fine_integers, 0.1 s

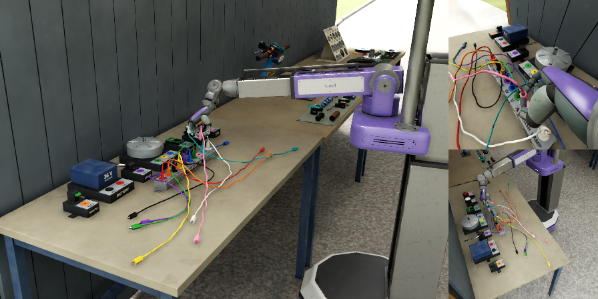R 748 182 113, -37 43 -82, 88 45 -16, 0, tips 17 36 105, 19 59 103, 7 33 70, -8 29 64, -17 31 57. Base. Camera 108 1967 805, 27 -89 -37, -96 -29 1
74794,18246,11294,-13824,-21431,-2283,0,1667,3614,10465,1899,5888,10343,687,3258,7001,-783,2910,6434,-1706,3098,5681,0,0,0

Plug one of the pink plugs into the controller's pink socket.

75502,18244,8774,-13158,-21013,-2926,41,1949,5665,8900,2353,3920,8857,681,3261,7057,-872,2952,6336,-1630,3099,5743,7,6,-1
